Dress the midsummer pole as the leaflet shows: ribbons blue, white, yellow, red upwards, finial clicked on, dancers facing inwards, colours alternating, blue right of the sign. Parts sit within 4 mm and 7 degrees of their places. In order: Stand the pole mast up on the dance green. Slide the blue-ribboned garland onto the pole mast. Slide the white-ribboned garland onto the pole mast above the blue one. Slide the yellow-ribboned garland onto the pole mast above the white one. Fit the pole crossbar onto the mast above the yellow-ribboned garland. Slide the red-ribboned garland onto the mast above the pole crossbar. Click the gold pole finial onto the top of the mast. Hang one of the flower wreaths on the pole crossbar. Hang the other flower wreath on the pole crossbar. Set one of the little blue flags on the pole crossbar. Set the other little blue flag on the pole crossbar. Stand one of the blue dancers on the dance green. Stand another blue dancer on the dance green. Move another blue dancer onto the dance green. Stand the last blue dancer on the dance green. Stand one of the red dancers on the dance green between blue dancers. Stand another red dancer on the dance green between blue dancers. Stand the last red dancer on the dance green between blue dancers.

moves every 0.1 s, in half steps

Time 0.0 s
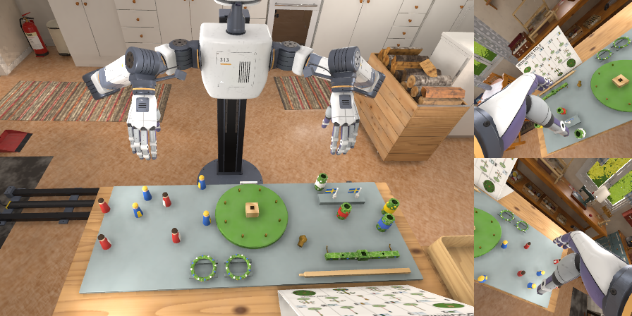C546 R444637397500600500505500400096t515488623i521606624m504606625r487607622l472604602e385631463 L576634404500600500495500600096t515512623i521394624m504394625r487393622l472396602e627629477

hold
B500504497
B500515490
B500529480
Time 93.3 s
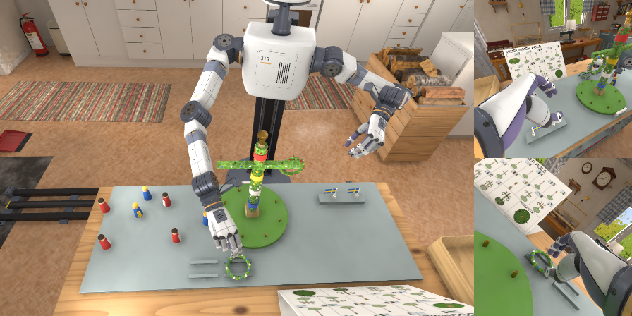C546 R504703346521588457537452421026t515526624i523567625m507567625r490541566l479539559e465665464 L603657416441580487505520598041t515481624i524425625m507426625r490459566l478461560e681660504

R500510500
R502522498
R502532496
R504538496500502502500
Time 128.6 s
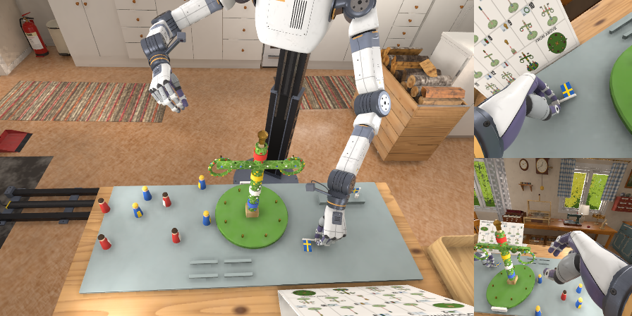C546 R462623423554574461481466408036t515521625i524572625m507572626r490540566l479539559e430611544 L579714361483599500500500600001t515465625i516442626m506456568r490459560l479460554e627637453

L512460501498498500500t501493498m500500498r500499499l500499499
L528470506498498498500
L543486509496496496500
L554496508496496496500
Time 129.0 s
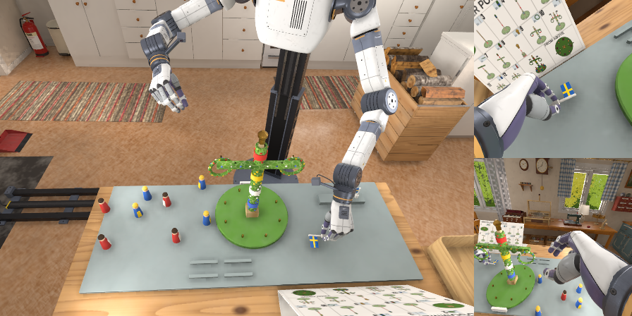C546 R462623423554574461481466408036t515521625i524572625m507572626r490540566l479539559e430611544 L584707362485599497499502600001t515465625i516441626m506456566r490458559l479459553e634636455

L557504510496494498500
L560506508494494498500e541492517
L557506510494496496500e539492517
L560504508494496496500
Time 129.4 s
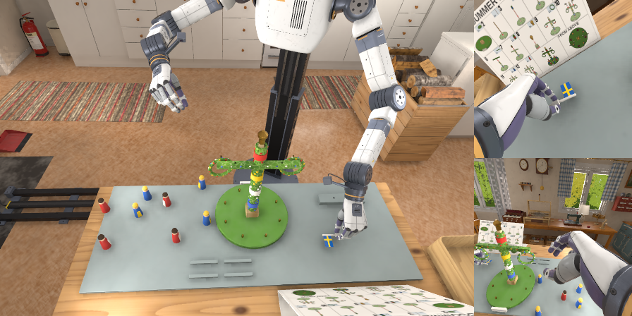C546 R462623423554574461481466408036t515521625i524572625m507572626r490540566l479539559e430611544 L597708364487599493495506600001t515465625i516441626m506456566r490458559l479459553e643635459

L557504510494496496500
L557504510494494496500
L548510507
L532518504498496498500
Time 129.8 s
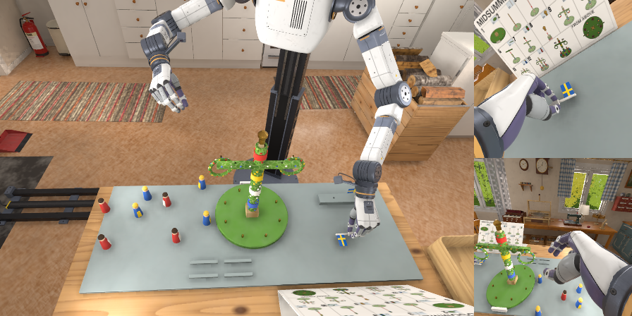C546 R462623423554574461481466408036t515521625i524572625m507572626r490540566l479539559e430611544 L608710366490599489492510599001t515465625i516441626m506456566r490458559l479459553e649635463

L516516503
hold
hold
hold
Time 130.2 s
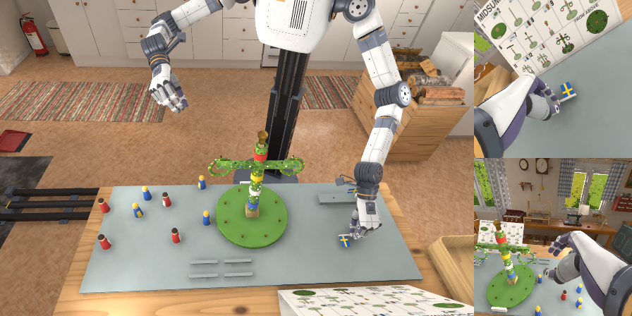C546 R462623423554574461481466408036t515521625i524572625m507572626r490540566l479539559e430611544 L610712366491599489491510599001t515465625i516441626m506456566r490458559l479459553e648635464

hold
L500504500
L500508500
L498512498
L498512498
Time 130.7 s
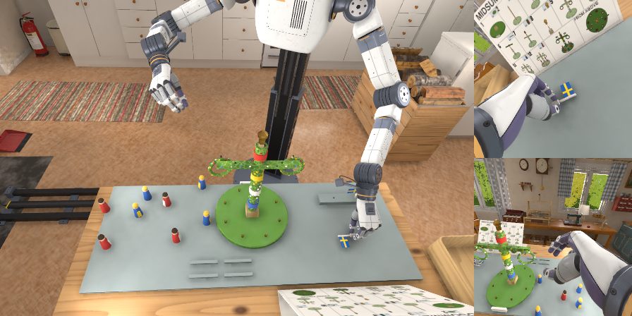C546 R462623423554574461481466408036t515521625i524572625m507572626r490540566l479539559e430611544 L610713366491599489491510599001t515465625i516441626m506456566r490458559l479459553e647636464

L498510500
hold
L500502500500500502500
hold
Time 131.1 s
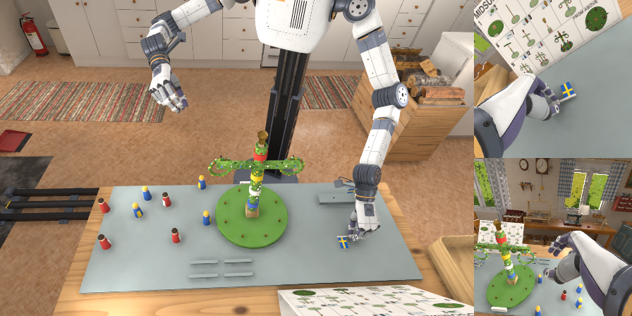C546 R462623423554574461481466408036t515521625i524572625m507572626r490540566l479539559e430611544 L610714366491599489491510599001t515464625i516441626m506456566r490458559l479459553e647636464

hold
L500502500500502500500t501496499i500503499
Lt499500500i500501500
Lt500502500i500498500
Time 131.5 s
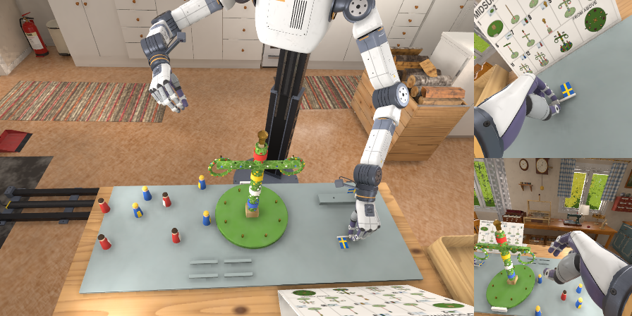C546 R462623423554574461481466408036t515521625i524572625m507572626r490540566l479539559e430611544 L610714366490599489492510599001t515464625i516440626m506456566r490458559l479459553e647636464

Lt500505500i500496500
Lt500510500i499492499m500500502r500500502l500500501
L500498500500498498500t500510500r500502503l500500503
L500488500500498494500t500510500i499496500m500500502r500502503
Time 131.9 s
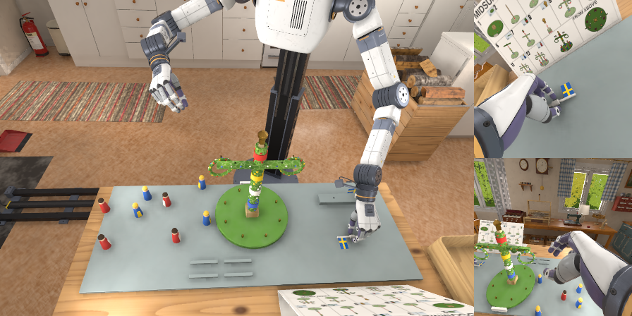C546 R462623423554574461481466408036t515521625i524572625m507572626r490540566l479539559e430611544 L610714366491599489491510599011t515471624i515434625m506456568r490459561l478459555e647636464

L496478500503498488500t500507500i500500501m500500502r500502503
L490476495508496473500t501500500i500501500m500500502r500500502l500500502
L483482491515494455500t500498500i500501500m500500502r500500502
L477486490518494445500m500500502r500500502
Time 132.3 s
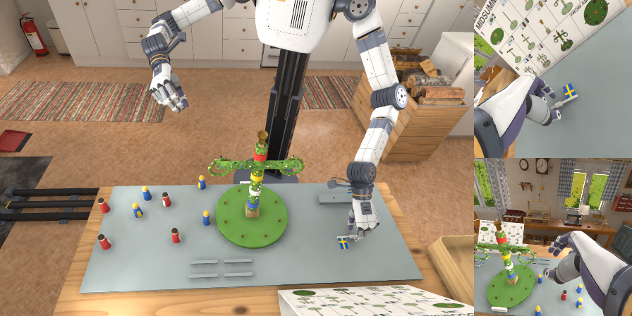C546 R462622423554575461482466408036t515521625i524572625m507572626r490540566l479539559e430611544 L609710366510599495490506599016t515475624i515433626m506456570r490460564l478459557e643636460

L477488490518494445500m500500502r500500502l500501501
L488500495513496461500m500500502l501502502
L498510498508498478500m500500502
L506510500503498490500m500500502
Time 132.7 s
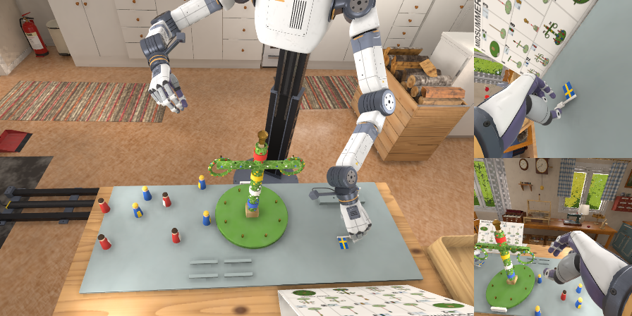C546 R461623423554574461481466408036t515521625i524572625m507572626r490540566l479539559e430611544 L608710365538593505488500599015t515474624i515433626m506457572r490460566l479461559e630636453

L502504500m500500502
hold
hold
L500506502500506500500
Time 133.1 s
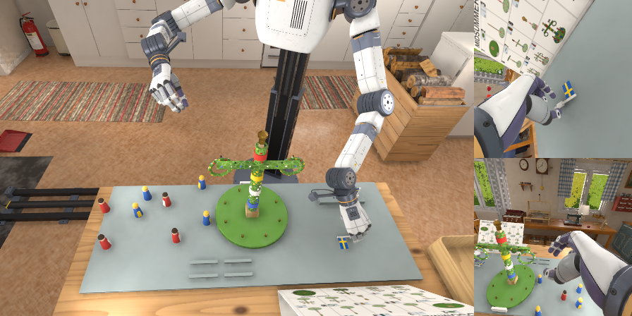C546 R462623423554574461481466408036t515521625i524572625m507572626r490540566l479539559e430611544 L608710365539592505487500599015t515474624i515433626m506457574r490460566l479461560e629637453

L504512504500512500500
L510520505500514500500
L510524503500510500500t500495500i500506500
L506518500500506500500
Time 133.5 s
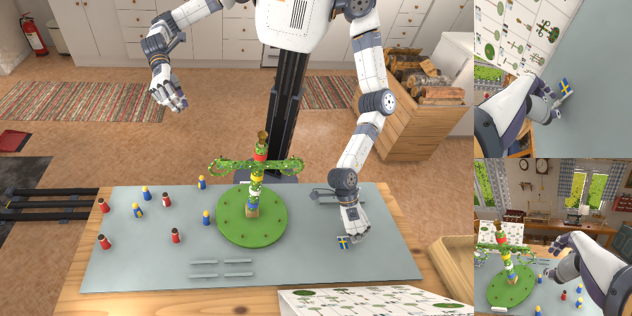C546 R462623423554574461482466408036t515521625i524572625m507572626r490540566l479539559e430611544 L609714365539592502495500600013t515473624i515434626m506457574r490460566l479461560e631637454

Li500507500
Lt500496500i501507500
Lt500496500i501508499
Lt500496500i501508499
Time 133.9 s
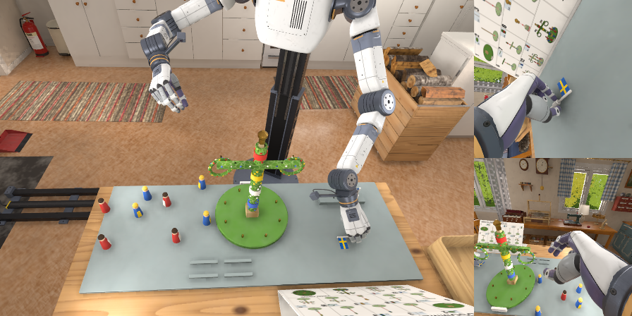C546 R462623423554574461481466408036t515521625i524572625m507572626r490540566l479539559e430611544 L609714365539592501497500600004t515468624i516441626m506457574r490460566l479461560e631637454

Lt500496500i501508499
Lt500497499i501505498
Lt500494498i501507497m500500497r500500498l500500498
Lt501494498r500500497
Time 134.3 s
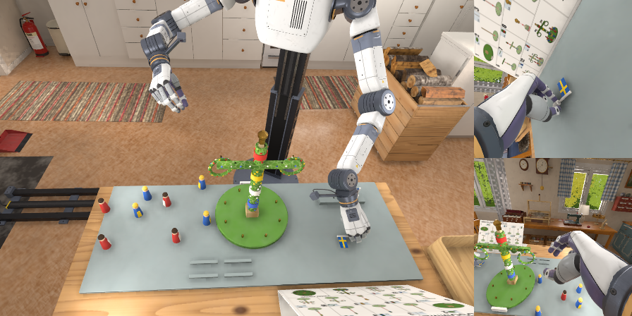C546 R462623423554574461481466408036t515521625i524572625m507572626r490540566l479539559e430611544 L609714365539592501496500600003t515467625i516444626m506457573r490460566l479461559e631637454

Lt501491498i501508498m500500497l501500497
Lt501492498m500500497r500500497l501500497
hold
Lm500500497r500499497
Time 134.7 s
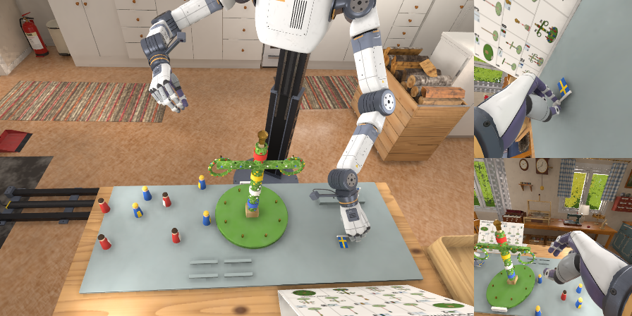C546 R462623423554574461481466408036t515521625i524572625m507572626r490540566l479539559e430611544 L609714365539592501496500600002t515467624i516444626m507456569r491461562l479461556e631637454

L500498500m500500497l500499499
L500494500
L500486500t501494499r499499499l500499499
L500482500i501507498e514490495
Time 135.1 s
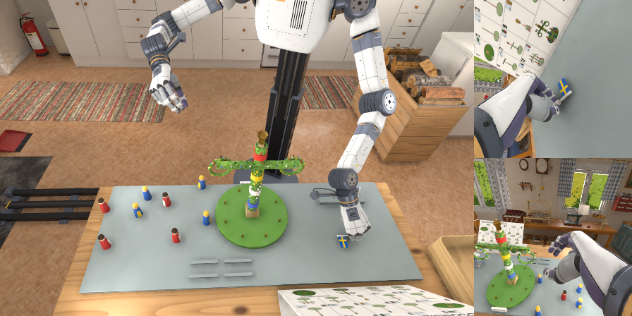C546 R462623423554574461481466408036t515521625i524572625m507572626r490540566l479539559e430611544 L609713365539592501496500600002t515467625i516444626m507456566r490460560l479460555e632637454

L502478500m500500501e516490495
L502472498i501506498r500499500
L500472500
L500474500
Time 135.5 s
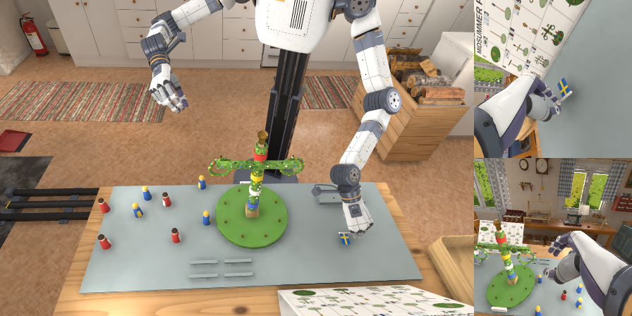C546 R462623423554574461481466408036t515521625i524572625m507572626r490540566l479539559e430611544 L610708365539592501496500600002t515467625i516444626m507456567r490459560l479460554e635635454

L500484500
hold
hold
hold
hold
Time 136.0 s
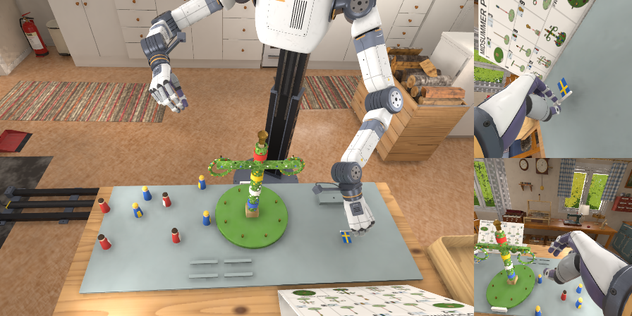C546 R462623423554574461481466408036t515521625i524572625m507572626r490540566l479539559e430611544 L610706365539592501496500600002t515467625i516444626m507456567r490459560l479460554e636635454

L498478500
L498458500500498502500
L494448504493494508500
L485452509489490515500
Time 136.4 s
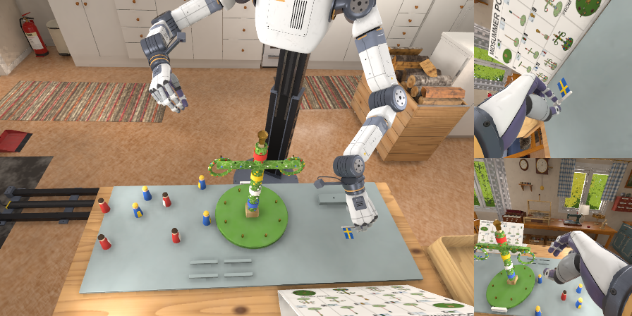C546 R462623423554574461481466408036t515521625i524572625m507572626r490540566l479539559e430611544 L608698366536593499494503600002t515467625i516444626m507456567r490458560l479460554e639633454

L479452511484488521500
L475454510482484523500
L473458510480484525500
L473460512480484525500
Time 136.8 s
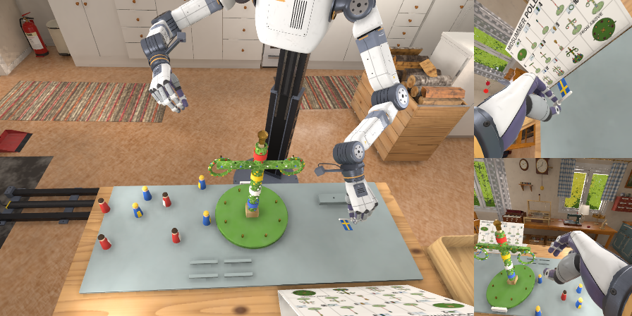C546 R462623423554574461481466408036t515521625i524572625m507572626r490540566l479539559e430611544 L602688368519598489481514597002t515467625i516444626m507456567r490458560l479460554e643634458

L473460512480484525500e513506521
L473458512480482525500
L471456514480482523500
L469458516480482523500
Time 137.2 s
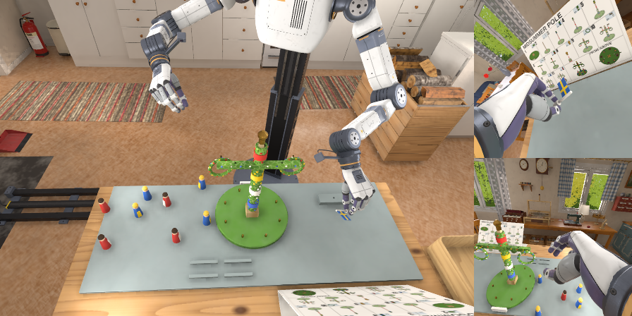C546 R462623423554574461481466408036t515521625i524572625m507572626r490540566l479539559e430611545 L596679370504597477466524591002t515467625i516444626m507456567r490458560l479460554e645637463

L467456514480482523500
L469456514480482523500
L469456514480482521500
L469456514480480521500
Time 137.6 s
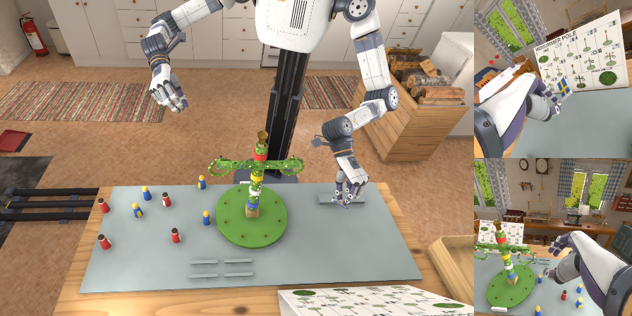C546 R462623423554574461481466408036t515521625i524572625m507572626r490540566l479539559e430611544 L589669373493592462450529581002t515467625i516444626m507456567r490458560l479460554e642641467

L467456514480480521500e473520510
L467456516480480521500e471518508
L467454516480482521500
L465456514483482519500
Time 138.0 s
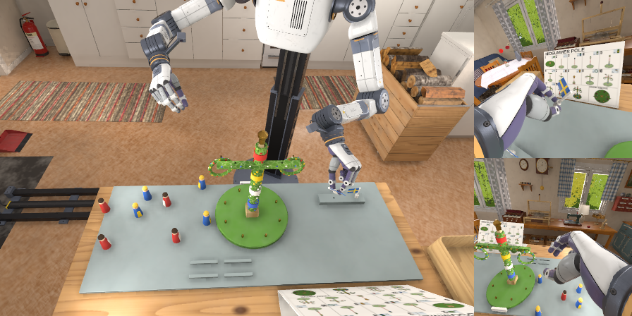C546 R462623423554574461481466408036t515521625i524572625m507572626r490540566l479539559e430611544 L581659375486584448434531569002t515467625i516444626m507456567r490458560l479460554e636645470

L465456514483480519500
L465456514481480519500
L465458516481482519500
L463458515483480519500
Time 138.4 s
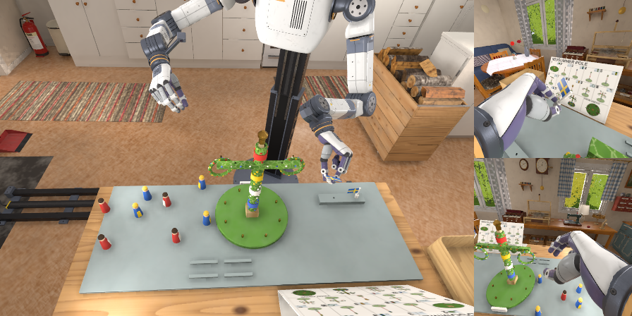C546 R462623423554574461481466408036t515521625i524572625m507572626r490540566l479539559e430611544 L574649378483574435421529554002t515467625i516444626m507456567r490458560l479460554e626649471

L463460515483480519500e448510500
L459462515481480519500e446508498
L459464515480478521500e440508500
L455466517482478521500e434506501
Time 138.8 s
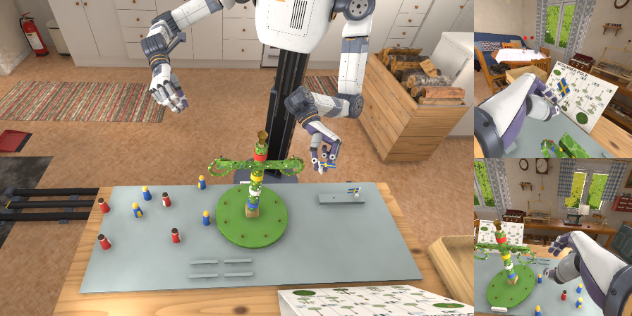C546 R462623423554575461481466408036t515521625i524572625m507572626r490540566l479539559e430611544 L566641381484562423410523537002t515467625i516444626m507456567r490458560l479460554e614651471

L455468517483478519500
L453472517481476519500
L449480516483476519500
L445484518483476519500
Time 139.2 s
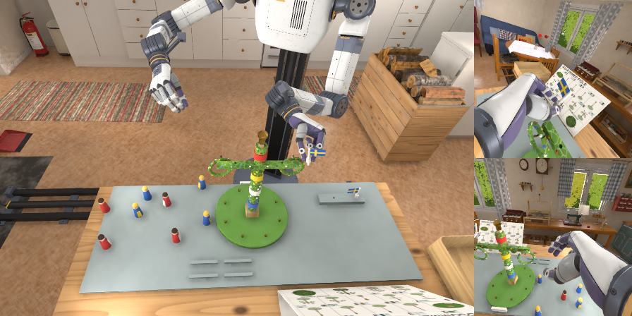C546 R462623423554574461481466408036t515521625i524572625m507572626r490540566l479539559e430611544 L555635384490550414403513519002t515467625i516444626m507456567r490458560l479460554e598651472

L445490518483476519500
L441496518483474519500e437482489
L441502518485474517500e445474478
L447504516485476517500e450472476
